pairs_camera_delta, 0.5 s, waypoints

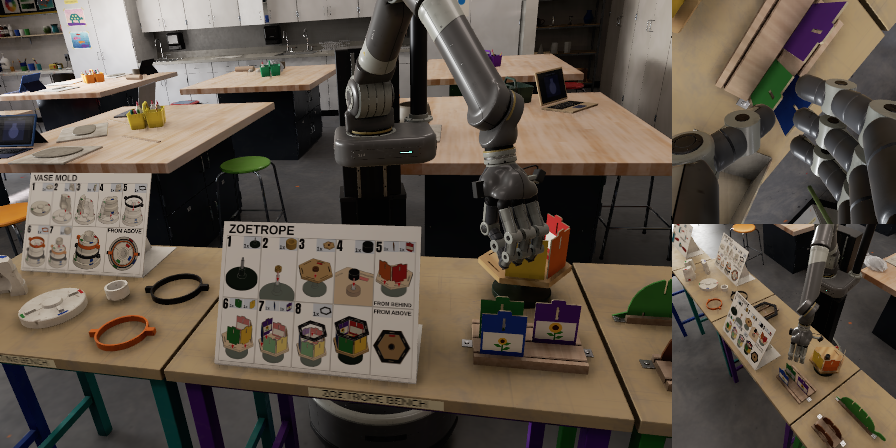R 342 56 968, 16 98 15, 34 9 -94, 15, tips 0 -20 176, 30 18 178, 0 18 178, -30 18 178. Base. Camera 673, -7 -91 -40

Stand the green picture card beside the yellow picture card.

position x=-12 y=+61 z=+0 rotation rx=+14.9 ry=+28.8 rz=+13.0 grip=+1 thumb thumb_x=+0 thumb_y=+0 thumb_z=+0 index index_x=+0 index_y=+0 index_z=+0 middle middle_x=+0 middle_y=+1 middle_z=+0 ring ring_x=+0 ring_y=+0 ring_z=+0 | base forward=+0 left=+0 turn_left=+0.0
